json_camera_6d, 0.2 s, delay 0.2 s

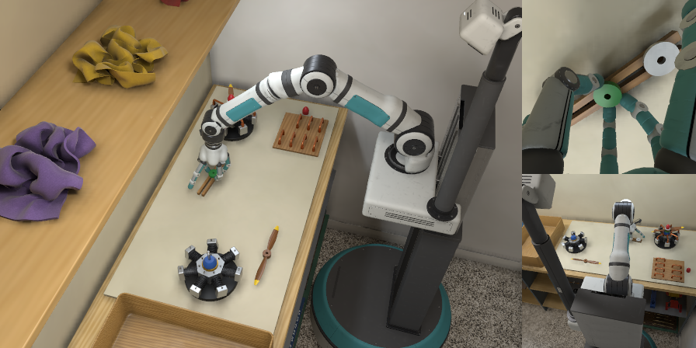R -172 -7 1967, -6 65 76, 88 39 -26, 30, tips 0 -24 147, 104 -33 136, 13 18 146, -13 19 147, -104 -33 136. Base. Camera 1487, 0 -67 -74
{"arm": {"position": [-0.172, -0.007, 1.967], "rotation": [0.465, -0.657, 0.594, 0.884, 0.388, -0.262], "gripper": 0.030, "thumb": [0.000, -0.024, 0.147], "index": [0.104, -0.033, 0.136], "middle": [0.013, 0.018, 0.146], "ring": [-0.013, 0.019, 0.147], "little": [-0.104, -0.033, 0.136]}, "base": [0.000, 0.000, 0.000]}

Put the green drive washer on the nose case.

{"arm": {"position": [-0.173, -0.017, 1.955], "rotation": [0.465, -0.657, 0.594, 0.884, 0.388, -0.262], "gripper": 0.015, "thumb": [0.000, -0.018, 0.144], "index": [0.103, -0.033, 0.137], "middle": [0.011, 0.014, 0.144], "ring": [-0.009, 0.012, 0.144], "little": [-0.104, -0.033, 0.137]}, "base": [0.000, 0.000, 0.000]}
